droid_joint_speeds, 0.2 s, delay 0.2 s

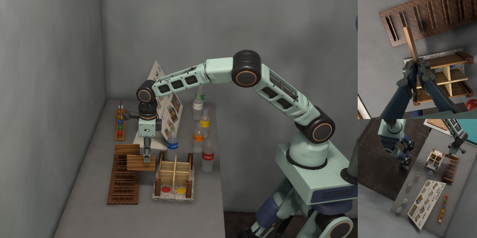R joints -1 46 -28 77 22 61 -17, 602 -164 167, 1 -1 -100, -22 -98 0, 5. Torso joints 380. Base. Camera 805 1112 1110, -21 -83 -51, -97 22 4

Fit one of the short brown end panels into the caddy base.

[-0.37, -0.54, -0.10, 0.86, -0.16, -0.36, 0.21, 1.00, 0.000, 0.000, 0.000, 0.00]
